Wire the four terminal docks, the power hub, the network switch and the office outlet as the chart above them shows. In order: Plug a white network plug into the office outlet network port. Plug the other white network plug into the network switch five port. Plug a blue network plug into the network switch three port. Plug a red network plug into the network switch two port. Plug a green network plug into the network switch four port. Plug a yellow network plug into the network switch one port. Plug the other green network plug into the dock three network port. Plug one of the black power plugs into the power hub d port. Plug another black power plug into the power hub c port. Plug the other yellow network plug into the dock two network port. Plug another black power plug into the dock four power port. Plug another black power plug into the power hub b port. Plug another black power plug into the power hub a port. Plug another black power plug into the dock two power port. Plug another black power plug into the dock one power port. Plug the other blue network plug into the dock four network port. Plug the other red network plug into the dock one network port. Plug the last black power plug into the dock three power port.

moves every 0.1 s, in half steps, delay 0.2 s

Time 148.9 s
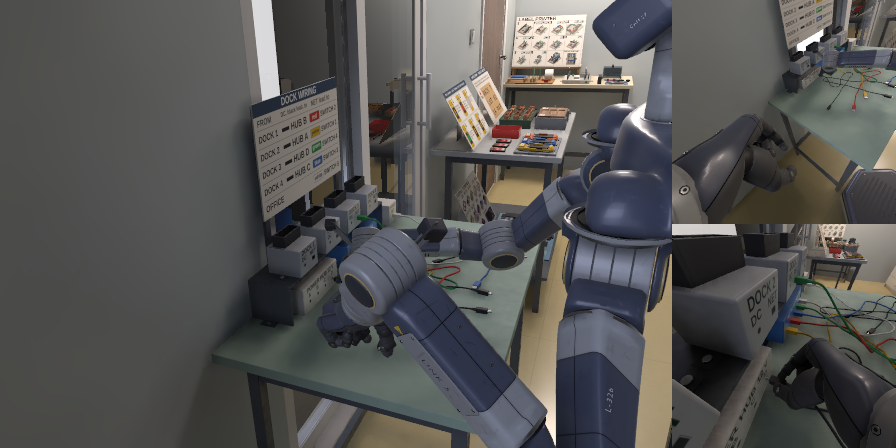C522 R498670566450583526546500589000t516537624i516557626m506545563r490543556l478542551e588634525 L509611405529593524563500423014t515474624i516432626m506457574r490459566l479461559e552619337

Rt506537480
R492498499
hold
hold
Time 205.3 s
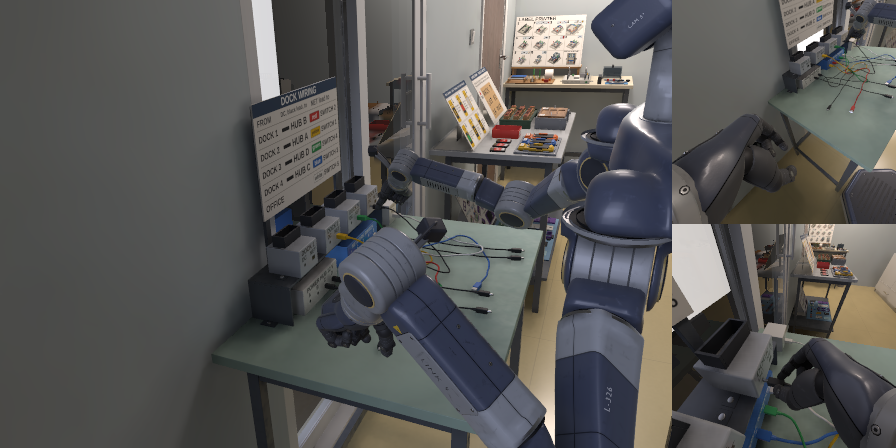C522 R530644628452583529552500585001t514534624i516556626m506545562r490544556l478542551e606620549 L509611405529593524563500423014t515474624i516432626m506457574r490459566l479461559e552619337

hold
Rt504516495i503482493
Rt504519493i504480491
Rt504522492i504477490
R496498498t505528488i506471486m500500501
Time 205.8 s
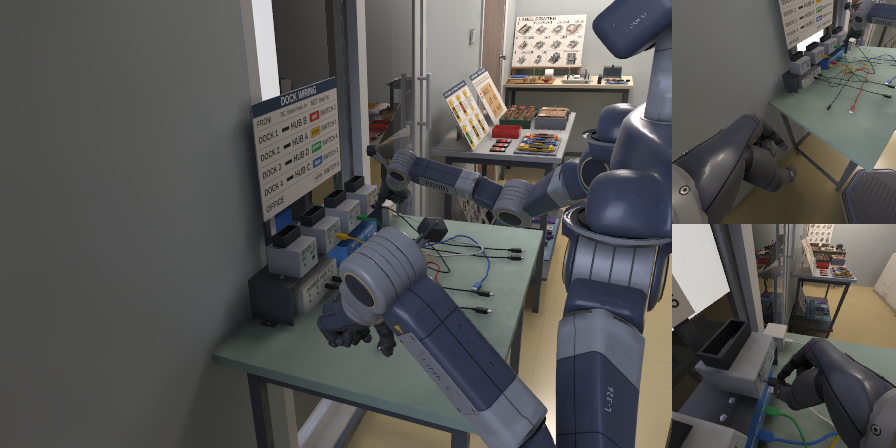C522 R529644628452583529552500585001t514535624i516556626m506545562r490544556l478542551e605619549 L509611405529593524563500423014t515474624i516432626m506457574r490459566l479461559e552619337

R492500495t507540478i509461475
R485500493502502500500i509460473
R483500492t508540478i510459473
R483500492
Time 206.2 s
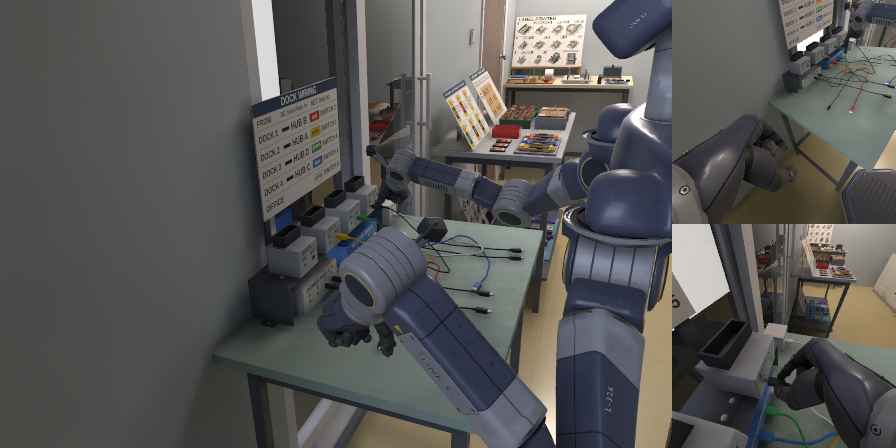C522 R529644628452583529552500585000t514536624i516556626m506545563r490544556l478542551e604619549 L509611405529593524563500423014t515474624i516432626m506457574r490459566l479461559e552619337

hold
Rt507537480i510456472m500500499
R488500497500498502500
hold
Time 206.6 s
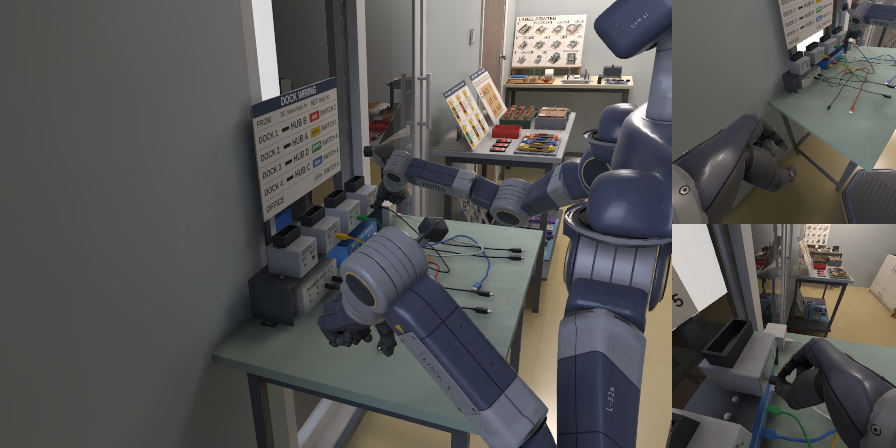C522 R528644628453583531554499584000t514538623i516558626m506545563r490544556l478542551e603618549 L510611405529593524563500422014t515474624i516432626m506457574r490459566l479461559e552619337

hold
R488500499
R488500503t507535481i511454471
R482498502500500502500
R478498500500502502500
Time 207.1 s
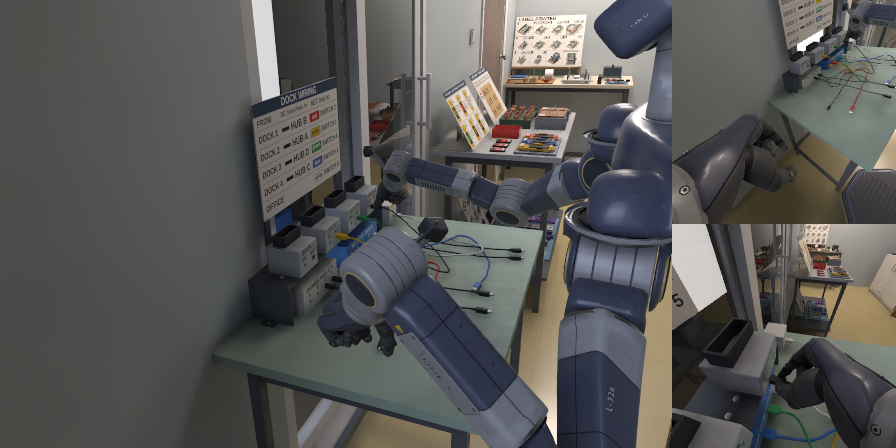C522 R527644628453583531554499584000t514539623i516559626m506545563r490544556l478542551e602618549 L510611405529593524563500423014t515474624i516432626m506457574r490459566l479461559e552619337

R472500497t509534481i511453469
R470502497500500502500
R476500496
Rt509534480i511453472
